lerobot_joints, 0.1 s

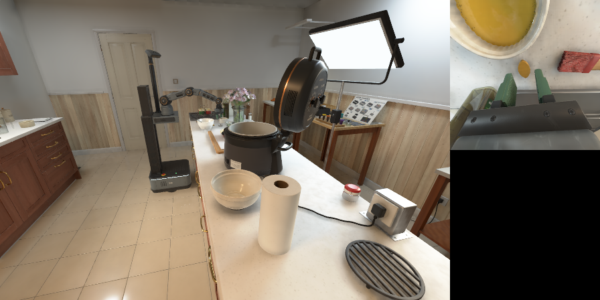R joints 22 65 47 0 67 59, 636 -237 34, 0 1 -100, -99 -15 0, 36. Torso joints 568. Base. Camera 204 -2320 545, 21 89 -40, 97 -24 -1
{"j1.pos": 22.4, "j2.pos": 65.5, "j3.pos": 47.3, "j4.pos": 0.2, "j5.pos": 67.4, "j6.pos": 59.1, "grip.pos": 38, "t1.pos": 568.4, "forward.pos": 0.0, "left.pos": 0.0, "turn_left.pos": 0.0}

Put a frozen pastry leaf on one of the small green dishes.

{"j1.pos": 22.4, "j2.pos": 66.5, "j3.pos": 47.9, "j4.pos": 0.2, "j5.pos": 65.4, "j6.pos": 59.5, "grip.pos": 38, "t1.pos": 568.4, "forward.pos": 0.0, "left.pos": 0.0, "turn_left.pos": 0.0}
